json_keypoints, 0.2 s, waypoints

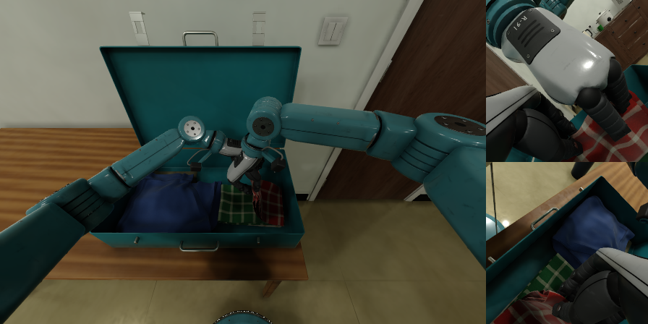R 453 -26 150, -1 -39 -92, 0 92 -39, 1, tips 14 35 124, 21 51 125, 4 52 125. L 525 -36 150, 0 -39 -92, 1 92 -39, 1, tips 15 -35 125, 21 -50 125, 4 -51 125. Base. Head 0 46. Camera 169 0 554, 70 0 -72, 0 -100 0
{"right": {"points": [454.4, 21.2, 260.4, 453.4, -35.8, 154.3, 453.5, -16.3, 145.9], "thumb": [14.2, 35.2, 124.1], "index": [20.8, 50.6, 125.3], "middle": [3.7, 52.4, 124.5]}, "left": {"points": [524.8, 10.7, 260.5, 524.8, -26.6, 146.0, 524.7, -45.7, 154.1], "thumb": [14.8, -34.5, 125.3], "index": [21.0, -49.8, 125.5], "middle": [3.7, -50.7, 125.5]}, "base": [0.0, 0.0, 0.000], "head": [0.000, 0.797]}

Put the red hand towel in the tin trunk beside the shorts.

{"right": {"points": [454.3, 30.4, 249.8, 453.5, -25.1, 142.9, 453.5, -6.7, 135.2], "thumb": [16.3, 45.1, 121.2], "index": [20.9, 45.1, 122.7], "middle": [3.9, 50.0, 123.3]}, "left": {"points": [525.9, 20.8, 249.5, 525.8, -17.0, 135.1, 525.7, -35.4, 143.0], "thumb": [16.1, -47.9, 121.4], "index": [20.2, -42.5, 123.0], "middle": [4.1, -46.8, 123.5]}, "base": [0.0, 0.1, 0.000], "head": [0.000, 0.796]}
